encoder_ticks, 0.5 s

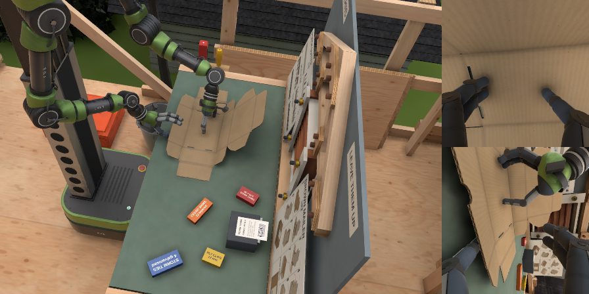R joints -46 -22 95 -31 -52 61, 418 -71 88, 96 0 -27, 27 0 96, 94, tips 0 -58 145, 12 53 147, -12 53 147. L joints -14 20 56 41 -77 84, 540 35 37, 0 1 -100, -17 -99 -1, 87, tips 0 52 145, 12 -51 146, -12 -52 146. Torso joints 835. Base. Camera 703 -1162 1472, -5 60 -80, 98 16 6
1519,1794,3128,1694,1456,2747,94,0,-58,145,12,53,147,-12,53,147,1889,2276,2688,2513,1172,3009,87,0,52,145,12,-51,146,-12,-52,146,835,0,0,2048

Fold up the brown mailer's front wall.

1692,1900,3197,1922,1241,2428,77,0,-48,146,12,54,147,-12,54,146,1891,2284,2658,2516,1185,2991,85,0,52,146,12,-51,147,-12,-51,146,835,0,0,2048
